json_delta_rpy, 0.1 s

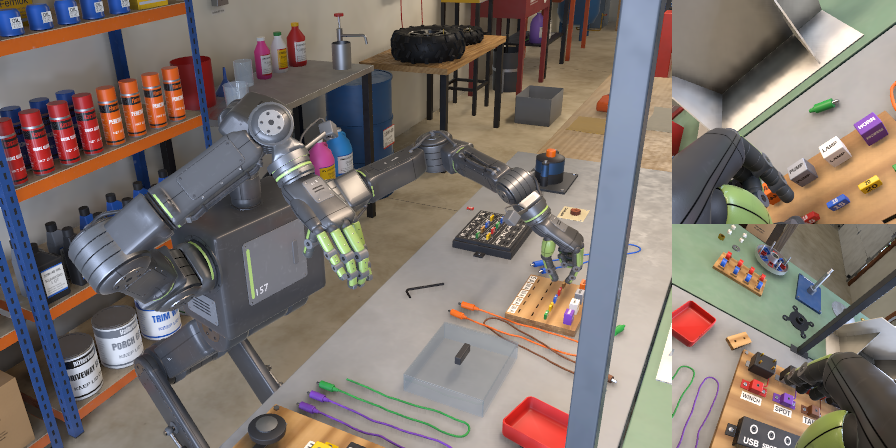R 421 -142 1184, 0 0 -100, 100 0 0, 96, tips 15 -12 123, 21 106 124, 4 106 125, -13 107 122, -28 104 102. L 508 448 919, 5 3 -100, -96 -27 -6, 4, tips 15 -33 124, 16 -61 125, 6 -43 74, -10 -40 66, -22 -40 59. Base. Camera 1055 -758 1676, -64 63 -44, 72 69 -5

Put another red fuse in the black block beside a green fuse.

{"left": {"position": {"x": -0.1, "y": 0.0, "z": -4.7}, "rotation": {"roll": -0.3, "pitch": -0.1, "yaw": 0.0}}}
